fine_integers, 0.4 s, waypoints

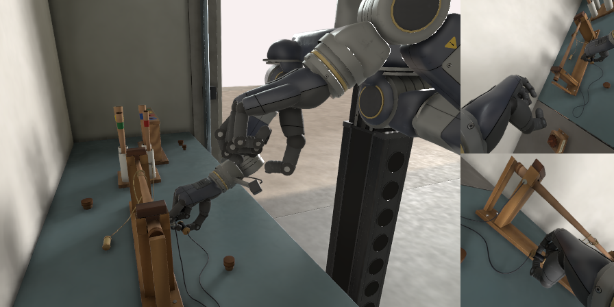R 476 33 44, 41 4 -91, 90 15 41, 2, tips 18 34 106, 18 57 108, 6 45 63, -10 43 56, -22 42 51. L 431 320 300, 23 5 -97, -79 59 -16, 15, tips 17 -26 106, 17 -68 108, 6 -43 74, -10 -40 66, -22 -39 60. Base. Camera 584 644 449, -34 -88 -33, -93 36 0
47630,3341,4430,18202,21393,4337,227,1763,3398,10598,1842,5721,10777,630,4530,6260,-1046,4341,5565,-2219,4224,5104,43055,31986,29987,-13254,25898,-919,1497,1719,-2588,10645,1735,-6839,10750,609,-4330,7407,-1009,-4049,6598,-2159,-3876,5986,0,0,0

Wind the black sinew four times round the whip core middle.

57055,3111,3988,18477,19541,5269,47,1844,4250,10140,2068,4765,10240,633,4452,6327,-1020,4285,5567,-2180,4224,5117,43081,31974,29982,-13341,25922,-861,1506,1727,-2514,10667,1723,-6890,10752,619,-4262,7333,-1013,-4056,6575,-2112,-3922,5943,37,27,-3
